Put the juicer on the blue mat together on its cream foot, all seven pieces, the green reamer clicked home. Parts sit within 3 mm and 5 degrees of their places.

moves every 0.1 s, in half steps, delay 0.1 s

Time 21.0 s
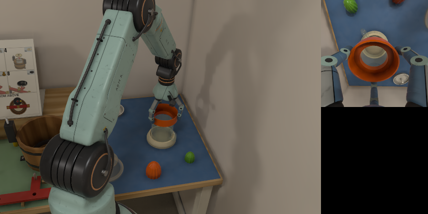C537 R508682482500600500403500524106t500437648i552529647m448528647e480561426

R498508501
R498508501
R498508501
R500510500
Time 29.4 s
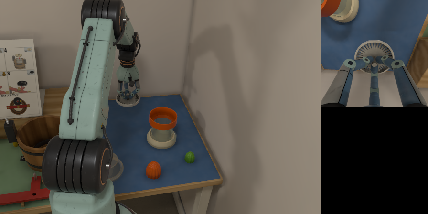C537 R472681509500600501403500524008t500488646i510506647m489506646e463573438

R582458437
R584464436
R586472435
R586482435
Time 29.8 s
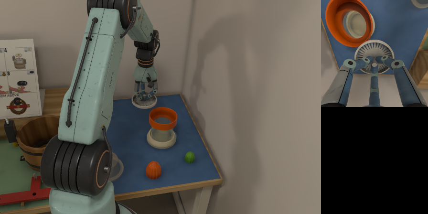C537 R490672495500600501403500524008t500488646i510506647m489506646e470561428

R582496440t500514493i482488488m517491489
R566510450498500501500t500512494i484489490m515492491
R544522468t500511494i485489490
R521530485m514493491
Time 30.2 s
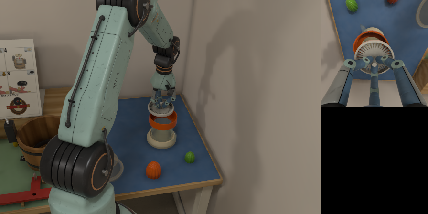C537 R506672483499600500403499524008t500488646i510506647m489506646e477556422

R506522495
hold
R500502500
hold
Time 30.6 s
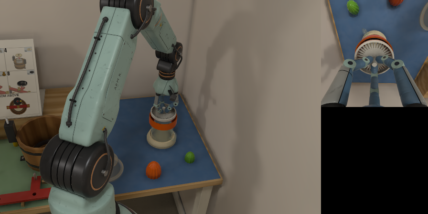C537 R508676482499600500403499524008t500488646i510506647m489506646e479558423

hold
hold
R500500500499500498500
R500504500497500499500
R500506500496500500500
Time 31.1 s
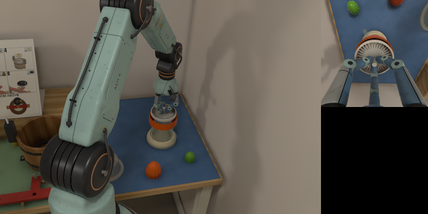C537 R508676482500600500403500524008t500488646i510506647m489506646e479558423

R501506502496500500500
R499508503496500500500
R498510501
R500512500
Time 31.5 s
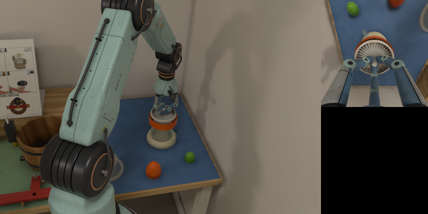C537 R508678482500600496403501524008t500488646i510506647m489506646e480560425

R500512500
R500510500
R500510500
R499512498
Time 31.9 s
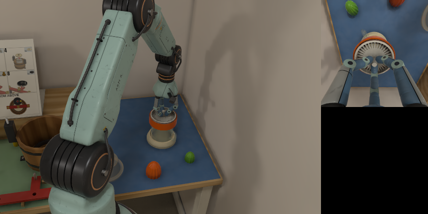C537 R508680483500600496403501524008t500488646i510506647m489506646e480561426

R499512498
R500512500
R500510500
R500510500
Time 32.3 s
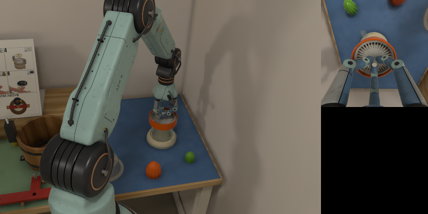C537 R508683482500600496403501524008t500488646i510506647m489506646e481562427

R500508500
R500506500
R500506500
R500506500
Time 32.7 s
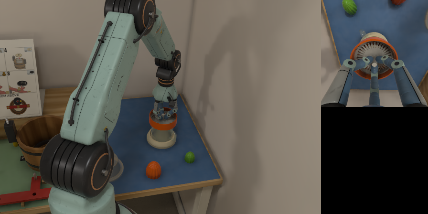C537 R508685482500600496403501524008t500488646i510506647m489506646e481563428

R500500500t500513494i484488489m515492492
Rt500514492i482487487m517491490
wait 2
Rt500514493
hold
Ri483487488m516492490
Rt500507497i492494495m508496496
R500502500t500500499i500501500m499500500
Rt500498500i502501500m498501500
Rt500496500i503502500m496502500
R500492500t500488500i511506499m490506500
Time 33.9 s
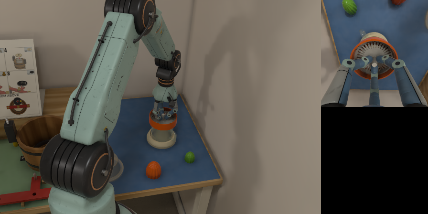C537 R508685482500600496403501524012t500486646i512507647m487507646e481563428

R500474500t500483500i516509499m485509500
R508462498t500488500i512507500m489507500
R520460494
R538470478502500499500
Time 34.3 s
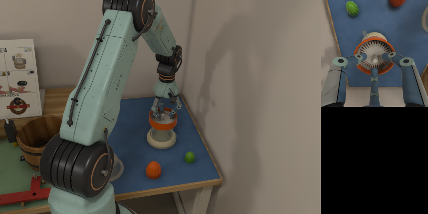C537 R509679482500600496403501524042t500470646i525515646m475514646e480561426

R558482455
R570498435503500501500
R570514426503500501500
R566532423
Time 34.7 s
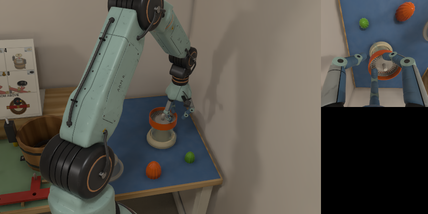C537 R522676471500600499403500524044t500470646i526515646m474515646e485557420

R560548424502500499500
R547566438
R534580453502500499500
R521578471
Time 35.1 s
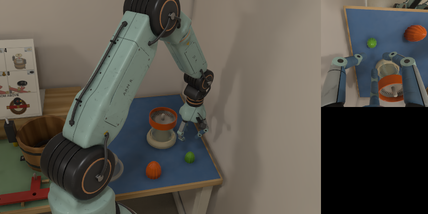C537 R533688457499600500403500524044t500470646i526515647m474515646e494558417

R510560488
R501538497
R500516500
R500502500
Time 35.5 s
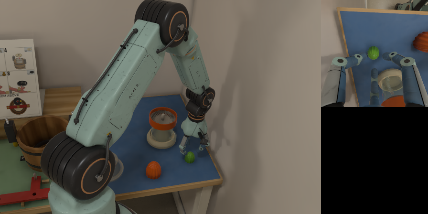C537 R535700454500600500403500524044t500470646i526515647m474515646e500566421

hold
hold
R500510500t500495500i504502500m496502500
R503524501
R503536501i504502500
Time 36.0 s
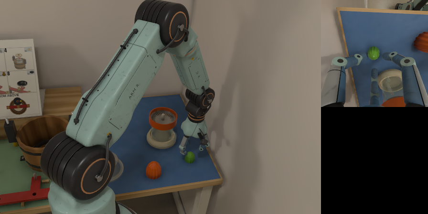C537 R536701454500600500403500524046t500469646i527516647m473515646e500566421

R503542501
R502538499
R502528499
R500514500
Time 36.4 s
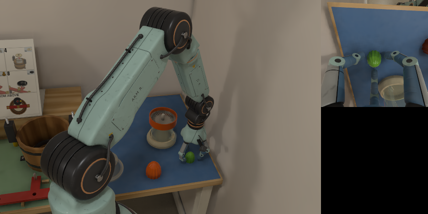C537 R536709454500600500403500524054t500465646i530518647m470517646e503572424

hold
hold
hold
Rt500511500i490494500m510495500
hold
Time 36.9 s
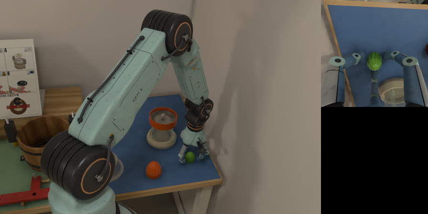C537 R536711454500600500403500524050t500468646i529517647m471516646e504574425

Rt500512500i489494500m510495500
Rt500502500i496498500m504498500
Rt500509496i488493494m512493495
Rt500519490i475486485m524486486
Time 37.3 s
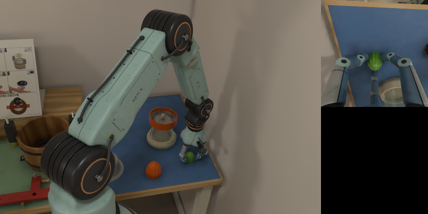C537 R536710454500600500403500524035t500475647i522513647m478513647e504574425

Rt500527485i467481476m533481477
Rm533481476
R500492500i468481477
R500478500t500526485m533480476
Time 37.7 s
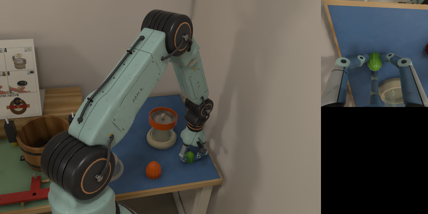C537 R536710454500600500403500524031t500477645i520512645m479512646e504574425

R497454504t500527485i468480476m534480475
R493432508i467480476
R487418514t500527484i467479475m535480474
R478410523
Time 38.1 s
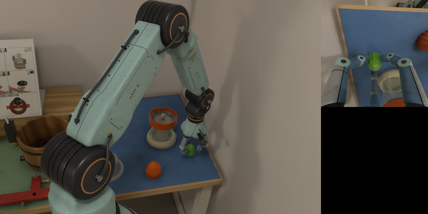C537 R535696456500600500403500524030t500478645i519512645m479512646e498564420

R469414532m535481474
R460418541
R453428549
R448436556
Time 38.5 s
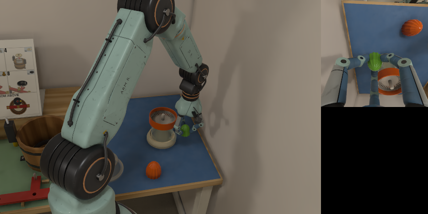C537 R528680463500600500403500524030t500478645i519513645m479512646e491556417

R441450560
R436462564
R442480562
R449502553
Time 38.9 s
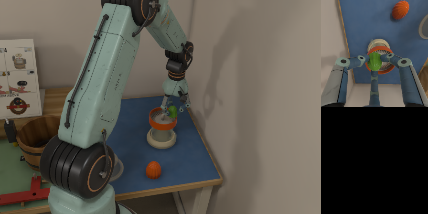C537 R515670476500600500403500524030t500478645i519513645m479512646e482553417

R465520536
R482530518
R494528505
R498514501500500500500
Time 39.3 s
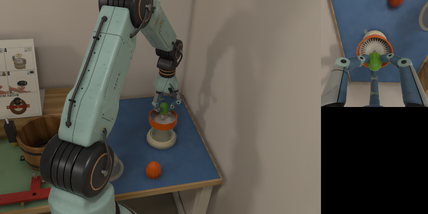C537 R508675482500600500403500524030t500478645i519513645m479512646e479557422

hold
hold
Rt500526485i468478475m536481473
hold
hold
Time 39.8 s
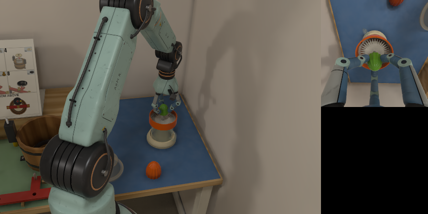C537 R508676482500600500403500524030t500478645i520512645m479512645e479558423

hold
R500504500
R502506499
R502506499
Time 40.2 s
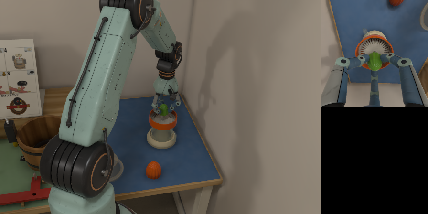C537 R508676482500600500403500524030t500478645i520512645m479512645e479558423

R502506499
R500508500
R500510500
R500510500
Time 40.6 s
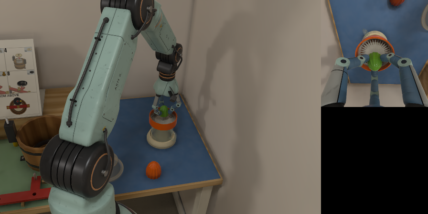C537 R508678482500600500403500524030t500478645i520512645m479512645e480559424

R500510500
R500510500
R500510500
R499510498
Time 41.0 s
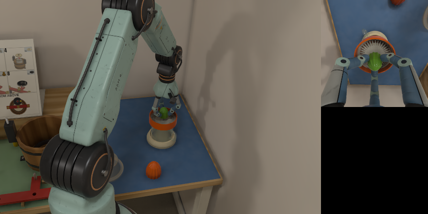C537 R508680482500600500403500524030t500478645i520512645m479512645e480559425

R500510500
R500510500
R500510500
R500510500
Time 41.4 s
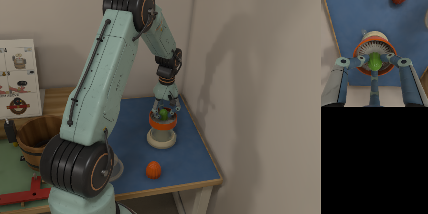C537 R508682482500600500403500524030t500478645i520512645m479512645e480561426

R500510500
R500510500
R500508500
R500510500
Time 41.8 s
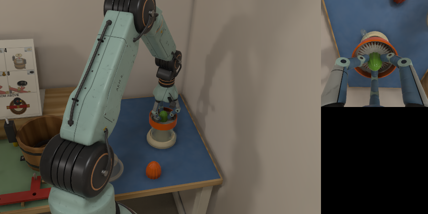C537 R508684482500600500403500524030t500478645i520512645m480512645e481562426

R500512500
R500516500
R500518500
R499522498t500528485i466480475m533480476
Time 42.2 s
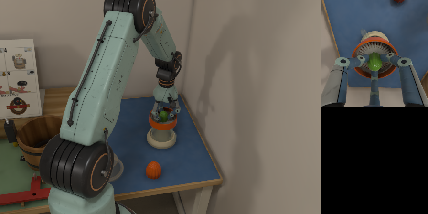C537 R508684482500600500403500524030t500477645i520511645m480512645e481562427

R500524500
R501500502
R500500500
hold
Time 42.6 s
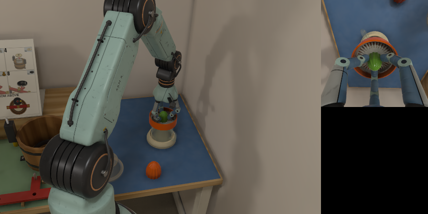C537 R508684482500600500403500524030t500477645i520512645m479512645e481562427

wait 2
R500504500
Rt500522489i473484483m527485483
R499504498t500508497i490494496m510494496
R499506498t500499500i501500500m499500500
Rt500497500i503501500m498501500
R500502500t500496500i504502500m497502500
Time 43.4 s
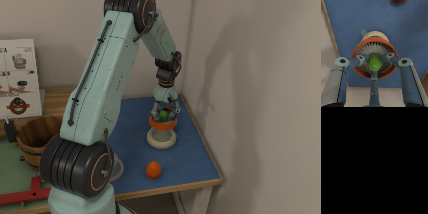C537 R508684482500600500403500524034t500475645i521513646m477512645e481562427

R500486500
R500466500t500498500
R499450498t500498500i502501500m499501500
R498442492t500497501i503501501m498501501
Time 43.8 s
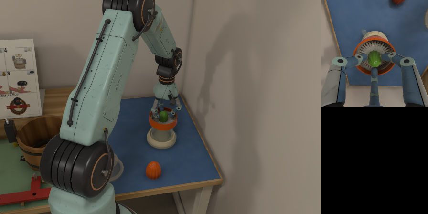C537 R508680482500600500403500524041t500472645i524514646m475514645e480560425

R495452473i503501501m498502501
R492472450t500498501i502501501
R488494425
R485510406t500499500
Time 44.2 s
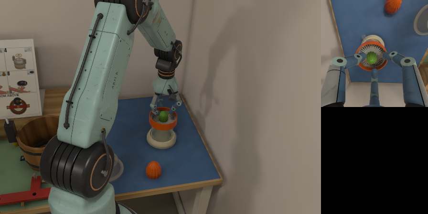C537 R507672472500600500403500524046t500469646i527515647m473516646e477550416

R483524401
R483534401
R485542404
R485550409
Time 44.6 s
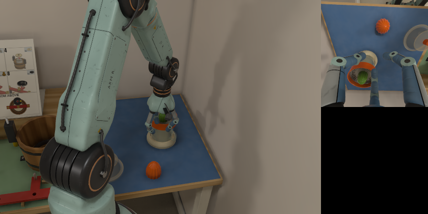C537 R503677453500600500403500524047t500468646i527515647m473516646e476546410

R486558420
R487564430
R492560454
R499548480
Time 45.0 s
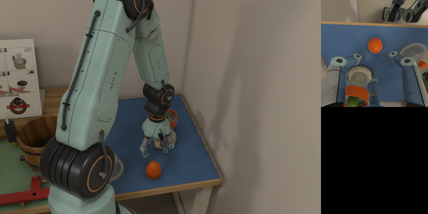C537 R501690437500600500403500524047t500468646i527515647m473516646e478547411

R499528494
hold
hold
hold
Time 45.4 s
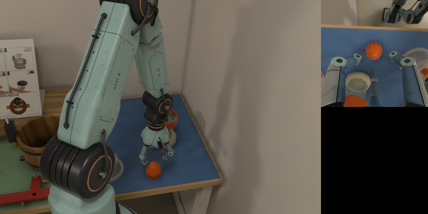C537 R500695435500600500403500524047t500468646i527515647m473516646e481551415

hold
R502512499t500489500i510506500m490506500
R504528498
R504544498
R501550497
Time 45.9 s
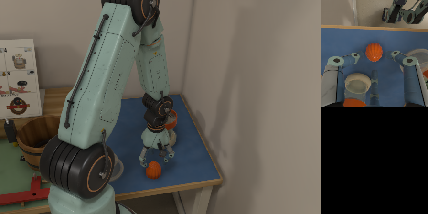C537 R501698435500600500403500524062t500460646i534519647m466520647e483553417

R501546497
R500534500
R500518500
hold
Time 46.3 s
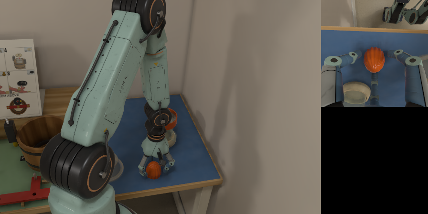C537 R501708435500600500403500524069t500457646i537521647m463522646e486561423

hold
Rt500506500i495497500m505497500
Rt500512500i489494500m510494500
Rt500512500i489494500m510494500
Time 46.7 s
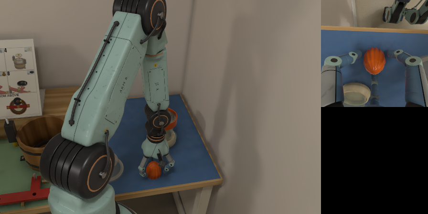C537 R501708435500600500403500524068t500459646i536521647m464521646e487561424

Rt500504500i497498500m503498500
Rt500504499i494497498m506496498
Rt500510497i487493495m513492495
Rt500515495i481489492m519488492
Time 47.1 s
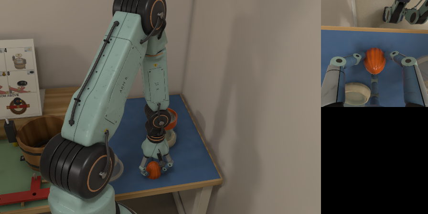C537 R501708435500600500403500524051t500467647i529517647m470517647e487561424

hold
R500496500t500514495i483490493m518489493
R501482502
R500466504
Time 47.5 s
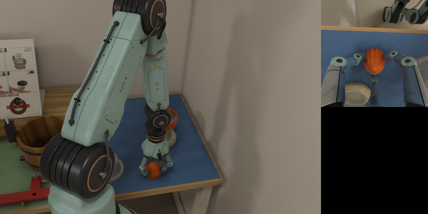C537 R501707435500600500403500524048t500468646i527516646m471517646e486560423

R500442513
R503424523
R507414539
R510416554
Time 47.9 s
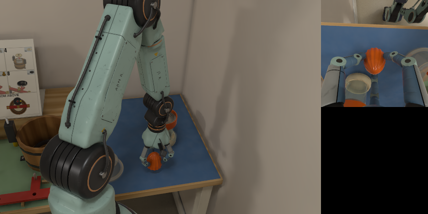C537 R501696438500600500403500524048t500468646i527516646m472517646e482552416

R510420567
R511426573
R512434579
R514442583
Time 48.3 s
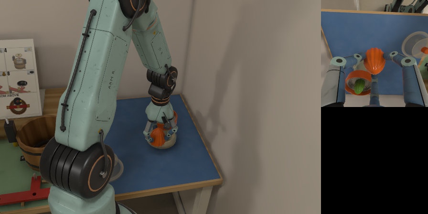C537 R504677453500600500403500524048t500468646i527516646m472517646e475545409

R515448589
R514456592
R513472586
R510490576
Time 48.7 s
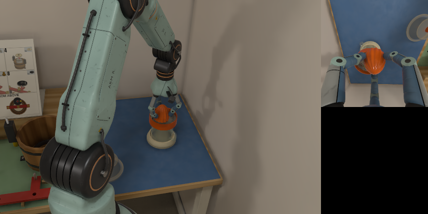C537 R507666472500600499403500524048t500468646i527516646m472517646e476549414

R508512554
R505530531
R502540512
R502540504
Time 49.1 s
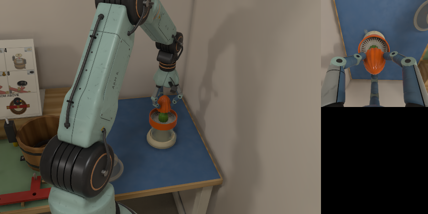C537 R508668482500600499403500524048t500468646i527516646m472517646e478554420

R500526500
R500510500
hold
R499500498
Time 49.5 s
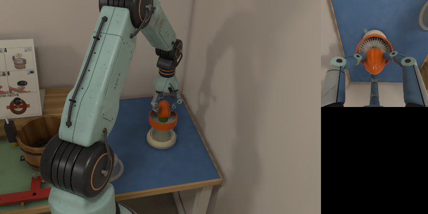C537 R508674483500600500403500524048t500468646i527516646m472517646e479557422

hold
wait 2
R500502500
R500506500t500514495m517488493
R502508499
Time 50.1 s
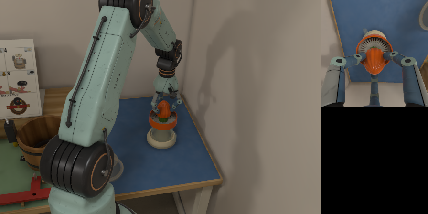C537 R508674483500600500403500524048t500468646i527516646m472517646e479557422

R502508499
R500508500
R500510500
R500510500
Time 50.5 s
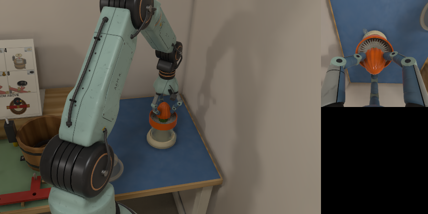C537 R508676483500600500403500524048t500468646i527516646m471516646e479558423

R500510500
R500508500
R500508500
R500510500
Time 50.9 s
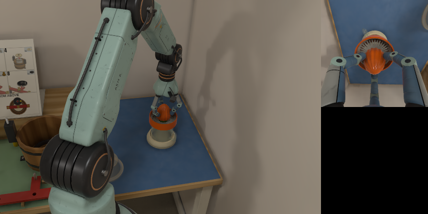C537 R508678483500600500403500524048t500468646i527516646m471516646e480559424

R500510500
R500510500
R500510500
R500510500
